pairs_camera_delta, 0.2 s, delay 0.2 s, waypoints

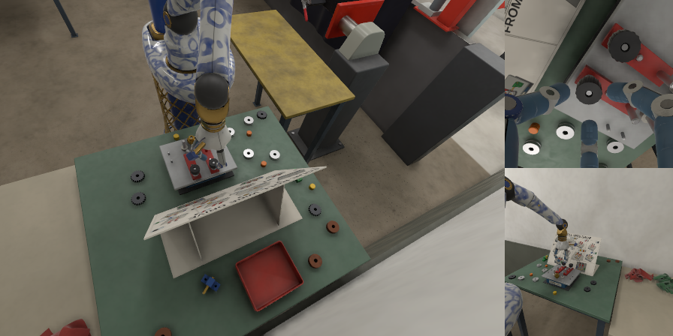R -115 -32 717, -12 52 85, -50 -77 40, 42, tips 0 -29 147, 25 14 147, -25 15 147. Base. Camera 725, 12 -51 -85

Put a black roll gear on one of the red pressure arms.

position x=-47 y=-10 z=-22 rotation rx=+0.1 ry=-0.2 rz=+0.0 grip=+11 thumb thumb_x=+0 thumb_y=-5 thumb_z=+0 index index_x=+5 index_y=+3 index_z=+0 middle middle_x=-5 middle_y=+3 middle_z=+0 | base forward=+0 left=+0 turn_left=+0.0
